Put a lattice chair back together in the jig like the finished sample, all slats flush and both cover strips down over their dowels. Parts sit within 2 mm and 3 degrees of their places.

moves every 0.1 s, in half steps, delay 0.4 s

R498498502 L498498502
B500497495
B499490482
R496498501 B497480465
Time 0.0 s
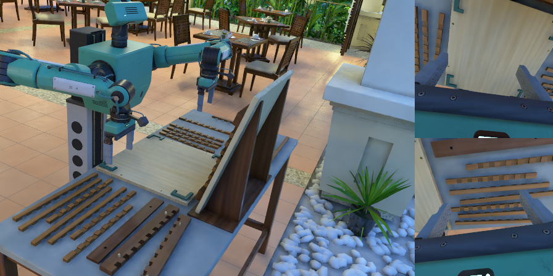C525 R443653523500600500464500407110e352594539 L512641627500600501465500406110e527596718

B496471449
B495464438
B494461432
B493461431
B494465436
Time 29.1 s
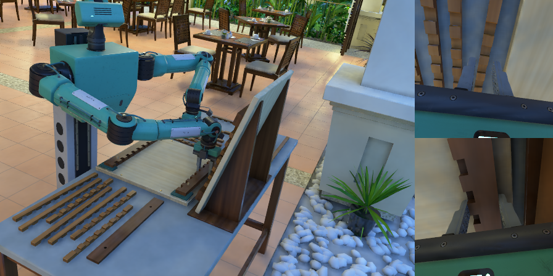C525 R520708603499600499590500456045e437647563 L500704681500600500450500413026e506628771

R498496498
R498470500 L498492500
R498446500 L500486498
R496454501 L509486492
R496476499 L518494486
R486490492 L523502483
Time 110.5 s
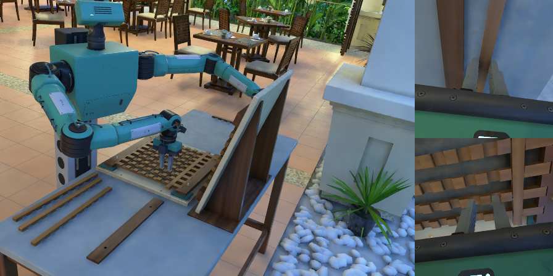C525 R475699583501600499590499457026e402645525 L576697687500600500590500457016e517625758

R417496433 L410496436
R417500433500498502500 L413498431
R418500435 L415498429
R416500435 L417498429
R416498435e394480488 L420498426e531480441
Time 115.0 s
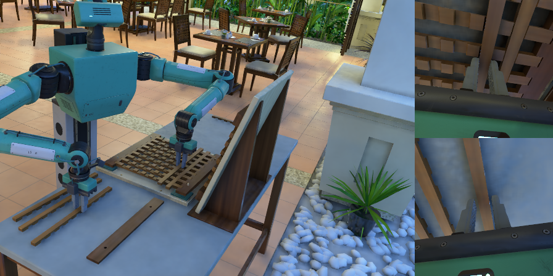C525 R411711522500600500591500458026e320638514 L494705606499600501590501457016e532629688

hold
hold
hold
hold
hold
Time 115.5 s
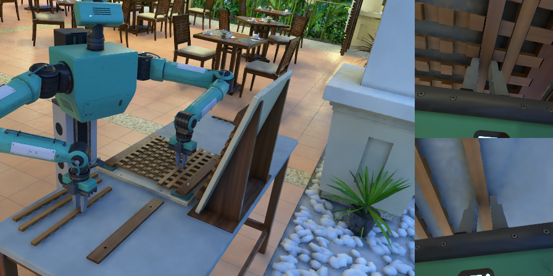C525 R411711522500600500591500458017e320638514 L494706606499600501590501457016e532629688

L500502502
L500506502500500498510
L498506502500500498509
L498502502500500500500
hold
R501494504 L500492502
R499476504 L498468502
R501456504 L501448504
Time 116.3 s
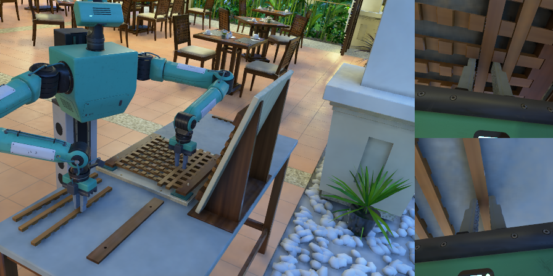C525 R411711522500600500591500458017e320638514 L494707606500600501590500457025e532629688

R506444511 L505458513500496500500
R517444523 L512482528500492500500
R530452541 L523496546500486500500
R545464554 L531498563500482500500
R556478568 L540498582500476500500
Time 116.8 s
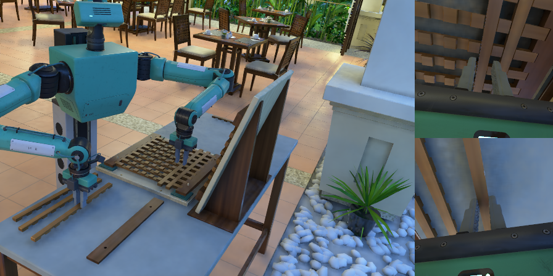C525 R411704523500600500591500458017e320636514 L494699607500600501590500457025e532626690

R562492579 L545498593500472500500e498496604
R566498585 L546500599500468500500e490492614
R566498585500502500500 L546500599500470500500
R567498583e609512497 L546500599500470500500
R567496583 L548498599500470500500
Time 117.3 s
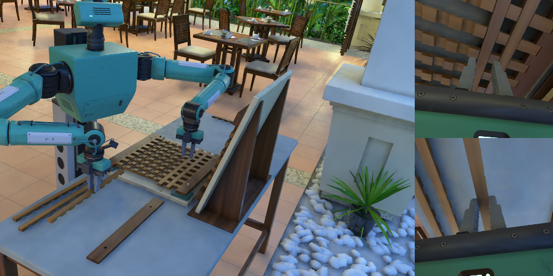C525 R423697537500600499591500458017e335637510 L503699624500600501597500475025e533625710

R567498583 L546500599500470500500
R565498583 L546498599502470500500
R567498583 L546498597502470500500
R565500581 L546498597500470500500
R565500581 L546498597500470500500
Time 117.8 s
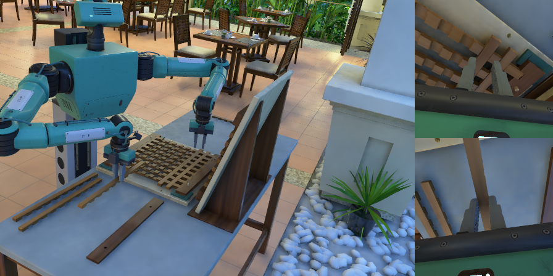C525 R441697559499600499590500457017e362640510 L515699649499600500600501502025e526626740

R565498583e601506539 L546498597502468500500
R565498583e598502544 L545498595502468500500
R565498581502502498500 L545498595500470498500
R565498581 L545498595500470498500
R565498581 L544498597502470500500
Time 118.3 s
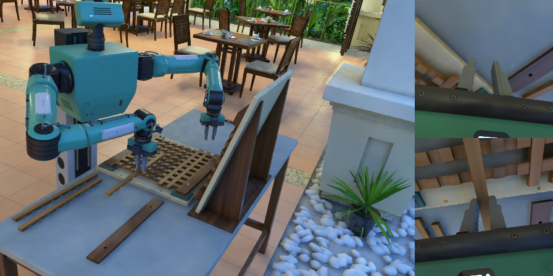C525 R459697580499600499590500457017e390644519 L527699675499600500596501529025e511627765

R565498581 L546498597502470500500
R562498579 L546498597500470500500
R557496570e545504540 L543498595500470500500e454510534
R548496560e559494560 L543496595500470500500
R537496546498502500500 L545496595502470498500
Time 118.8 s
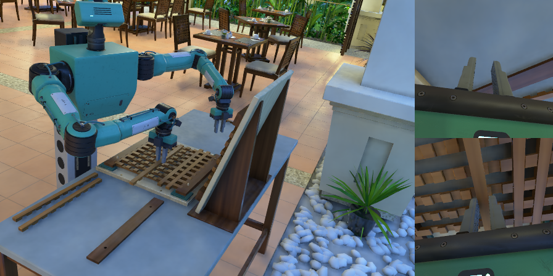C525 R477697602499600499590500457017e414645534 L539699700499600500584500554025e496627780

R525496536 L544498597502470500500
R514496522 L546496597502470500500
R506498511 L543498594500470500500
R501498504 L539504584500472498500
L532512571502478498500
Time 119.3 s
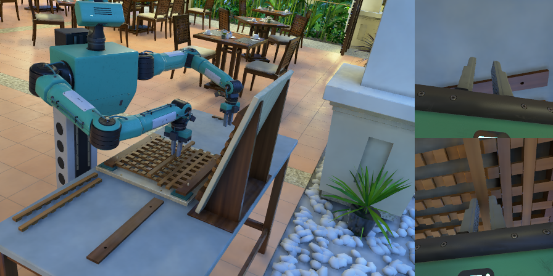C525 R489696616499600499590500456017e427644547 L552699726499600500566501575025e484629788

L525516556502482500500e504504497
R498498498 L518518541502486500500e504508497
L511512524e506504497
L505506513500496498500
hold
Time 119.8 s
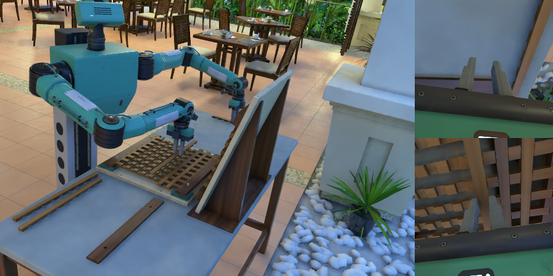C525 R490696618500600499590500456017e428645549 L561702746499600500548501588025e481629790

hold
L496498501
hold
hold
hold
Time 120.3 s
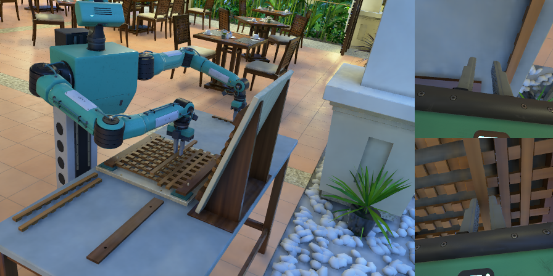C525 R490696618499600499590500456017e428644549 L563704750500600500544500590025e481629790

R496498499 L497496496
R495498497
L495496497
L496496499
R496498501
hold
R498504500 L502498508
R498516500 L511502524
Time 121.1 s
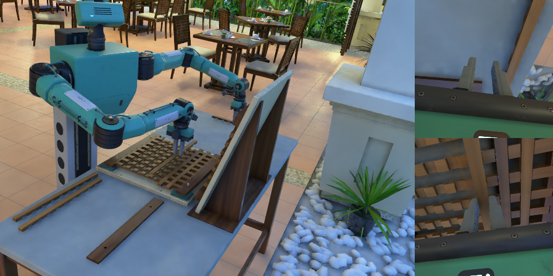C525 R490696617499600499590500456017e428645548 L563704749500600500544500590025e481629790

R498526500 L519506543
R498526500 L525512552
R498522498 L522516551
R498516498 L518520539
R498512498 L509522525
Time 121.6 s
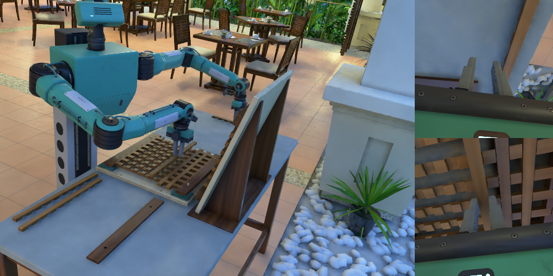C525 R490700618499600499590500456017e428646549 L566705754500600500544501590025e482629790

R496508501 L502524512502500500500
R496506501 L498520502
hold
hold
hold
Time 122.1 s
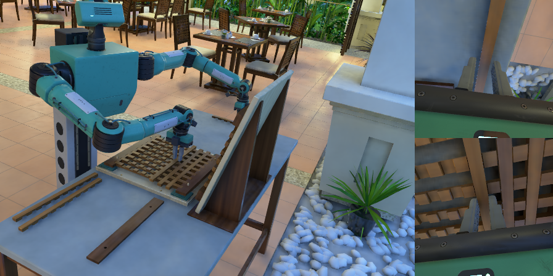C525 R490704618499600499590500456017e427649549 L570711763499600500544500590025e484628788

L498496500500500500483
hold
hold
hold
hold
hold
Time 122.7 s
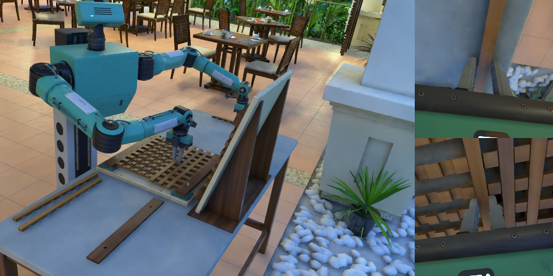C525 R490705618499600499590500456017e427649549 L570712763499600500544500590017e485628788

R498502500
R498506500500500500510
R498504500500500500509
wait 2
R498494498 L496494499
R498470500 L496476499
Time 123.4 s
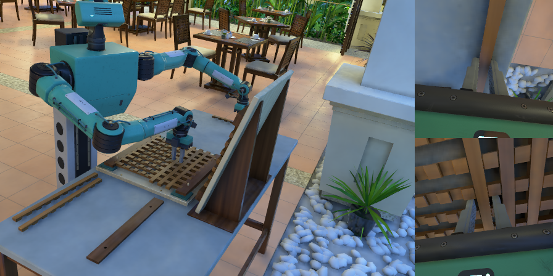C525 R490706618499600499590500456027e427650549 L570712763499600500544500590016e485628788

R496448499 L496454499e493508504
R486456492 L490440490500504500500
R474482483 L481440477500508500500
R457500470 L469450455500514500500
R443502456 L459460439500520500500
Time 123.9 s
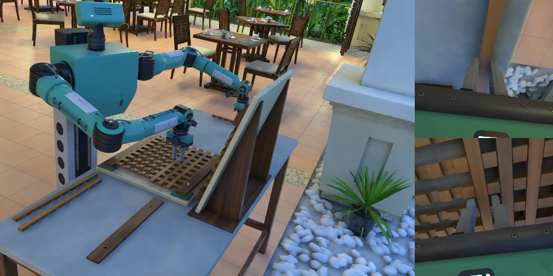C525 R490700618499600499590500456026e428647549 L570708763499600500544500590016e483629789

R428502445 L448476423500524500500e489500506
R416500437e430498434 L440490412500528500500e497504505
R412500434500500500500e421494432 L437498406500530500500e502504500
R412498434 L437498406498530500500e507496496
R412500434 L437498406498530502500e513498493
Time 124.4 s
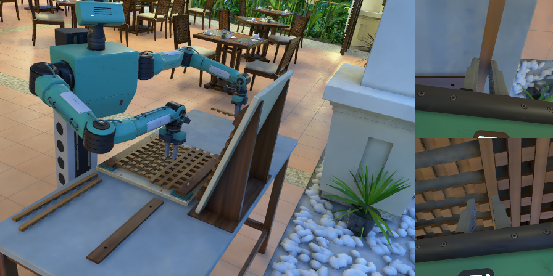C525 R478699609500600499590500456026e418647538 L562697750500600500556500583016e479629791

R412498434 L437498406498530502500e520496490
R411498432 L436498404500530500500e528498484
R411500432 L436498404500530500500e533500481
R412500434 L437496406500530500500
R412500434 L439498406498530500500
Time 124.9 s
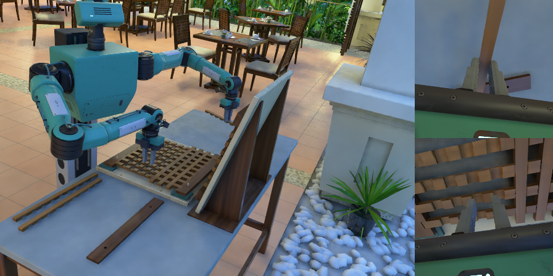C525 R456699591500600499590499456026e395646521 L546697726499600500576500565016e481629790

R414498433 L439498406498532500500
R414498433 L437498406500530500500
R412498434 L437498406500530500500
R412498434 L436498404498530502500
R412500434 L436498404498530502500
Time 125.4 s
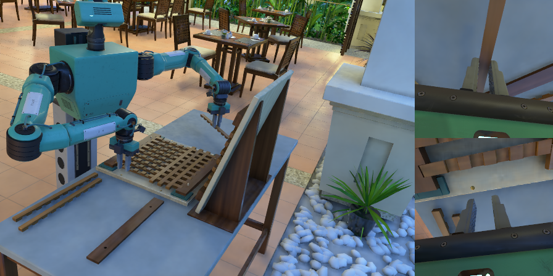C525 R433699574500600499590500456026e365643511 L530697701500600501591500541016e491628784

R412500434 L437496406500530500500
R412500434 L437498406500530500500
R414500435 L437498406500532500500
R423504442 L437498406498532500500
R435510450 L439498408498530500500e565484383
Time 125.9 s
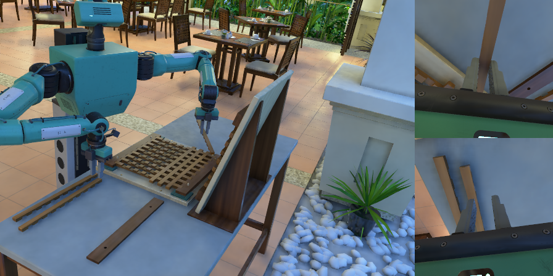C525 R411699556500600499590500456026e330638511 L515697676500600501599500515016e509627768

R450514461 L439498406498530500500e557480373
R462516471 L439498406500530500500e551488366
R476514482 L437500408500530500500e539502368
R486506492 L440498410498528500500e528496370
R494502499 L445498419498526500500
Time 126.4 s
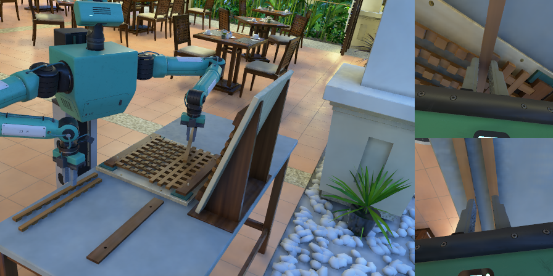C525 R393701542500600500590500456026e303632521 L499697652500600501599500487016e526625738

L454498430500524500500
L463500448500518500500
L474500462498512500500
L484498479498508500500
L490498490
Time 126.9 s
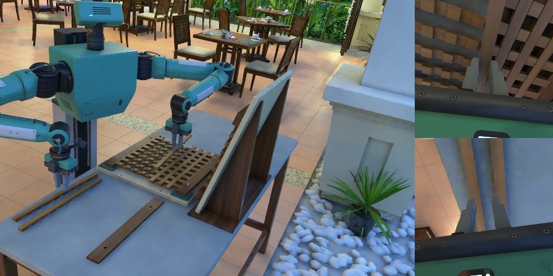C525 R389703539500600500590500456026e299631523 L484697629500600501593500463016e533625706

hold
hold
hold
hold
hold
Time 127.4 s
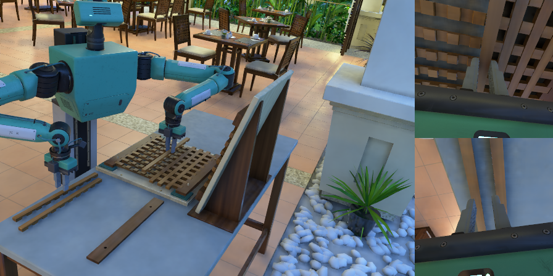C525 R389703539500600500590500456026e299631523 L480697623500600501590500457016e533626697

R501498504 L501500504
L501500506
R501498504
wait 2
R515506495 L500512502
R528512488 L500526502
R534520485 L502530500
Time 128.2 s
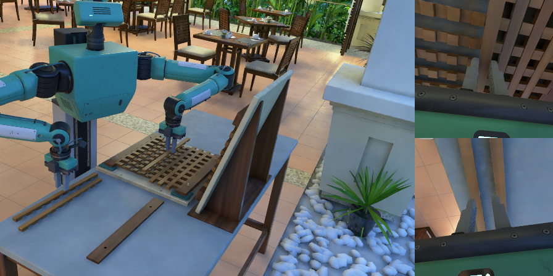C525 R389703540500600500590500456026e300632522 L481697624500600501590500457016e533626698

R530526486 L500524500
R517530493 L498518502
R506528499 L499512504
R500516502 L500510502
R500504502 L500508502
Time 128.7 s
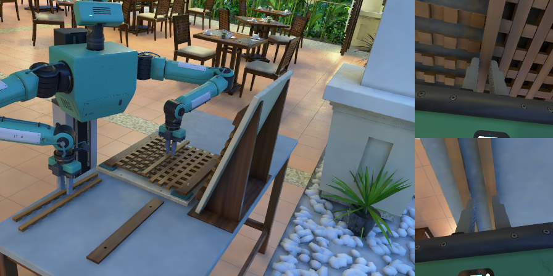C525 R395707537500600500590500456026e306635519 L481702623500600501590500457016e533629697

hold
hold
R498498502500502500483
hold
R498498502500500500500
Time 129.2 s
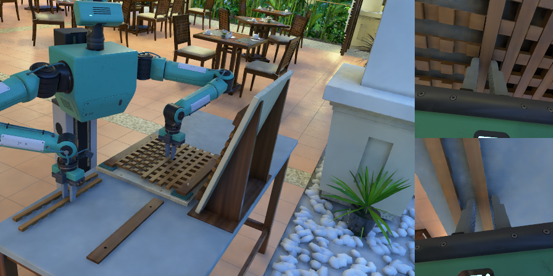C525 R396712536500600500590500456026e308636519 L481706623500600501590500457016e533631697

R500498502
hold
hold
L498502502
L498506502500500500510
L500506502500500500509
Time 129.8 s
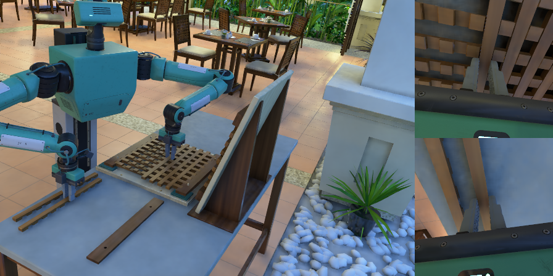C525 R396712536500600500589500455017e308636519 L481706623500600501590500457016e533631697

hold
hold
R498494502 L498494502
R498476502 L498470502e502478502
R501456504e500484498 L501448504
R509444513 L510456510
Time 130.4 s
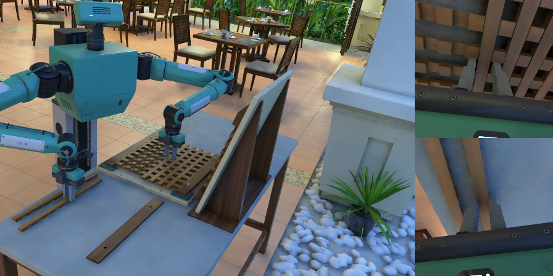C525 R396712536500600500589500455017e308636519 L481707623500600501590500457025e533631697

R519442523 L522478520
R532454541 L537496533
R546464556 L554498545
R559480572 L568500556
R567492583e616518467 L580500564
